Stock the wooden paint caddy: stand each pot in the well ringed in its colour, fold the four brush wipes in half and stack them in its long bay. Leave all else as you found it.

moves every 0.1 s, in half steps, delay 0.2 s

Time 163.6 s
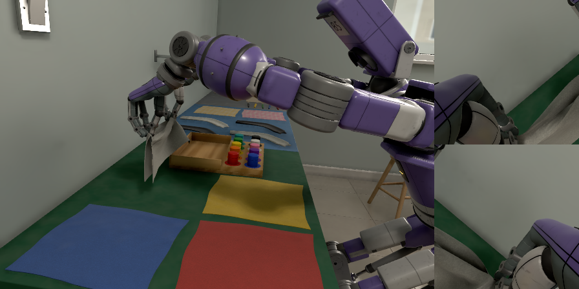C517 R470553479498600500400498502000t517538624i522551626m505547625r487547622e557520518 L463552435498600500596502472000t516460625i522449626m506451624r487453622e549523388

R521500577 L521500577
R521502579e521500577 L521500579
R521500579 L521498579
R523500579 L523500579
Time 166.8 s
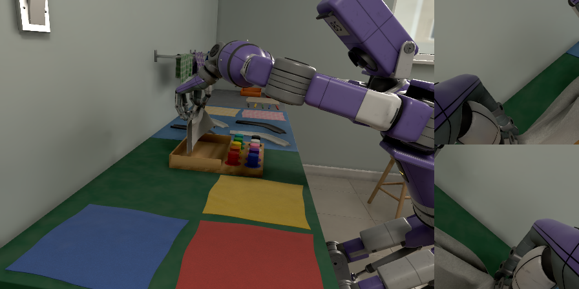C517 R488558545498600500400498502000t517538624i522551626m505547625r487547622e582527571 L481557501497600501596503472000t516460625i522449626m506451624r487453622e544518428

hold
R510498499 L510500497
R518498498 L519500496498500498500
R529498497 L527498495
R531498495 L531496495
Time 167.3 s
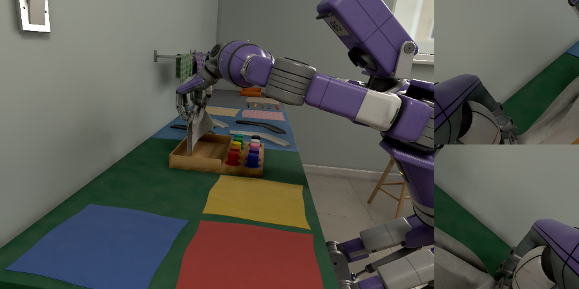C517 R489557545498600500400498502000t517538624i522551626m505547625r487547622e582527572 L483557500497600501596503472000t516460625i522449626m506451624r487453622e544518427

R533498496500500498500 L533498492
R533498494 L533498492
R535498494 L533498494500500498500
R535498496 L533498494
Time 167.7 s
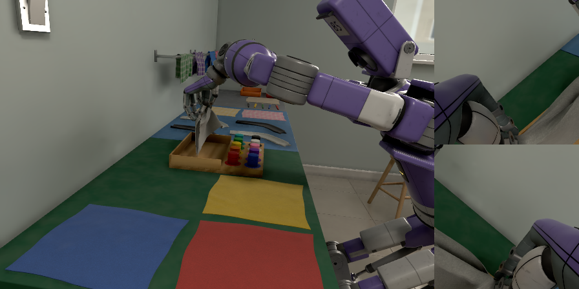C517 R496557544498600500400498502000t517538624i522551626m505547625r487547622e586527575 L489557499498600500596502472000t516460625i522449626m506451624r487453622e543517423

R533498496500500498500 L533498494
R533498496 L533498492500500498500
R535498494 L535498492e504486482
R533500496498500498500e521494512 L533500492
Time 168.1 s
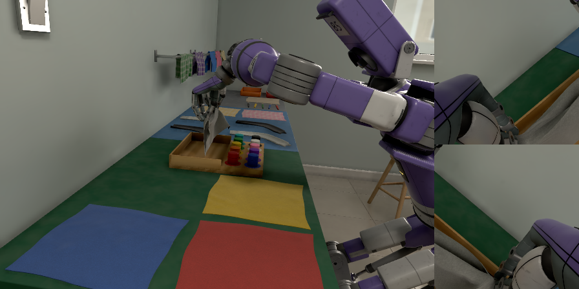C517 R503557543499600500400499502000t517538624i522551626m505547625r487547622e590527578 L496556498499600500596501472000t516460625i522449626m506451624r487453622e543517419

R531504495 L531502494498500498500
R529506497 L527508495
R527516497 L525516495
R522520499 L523522497
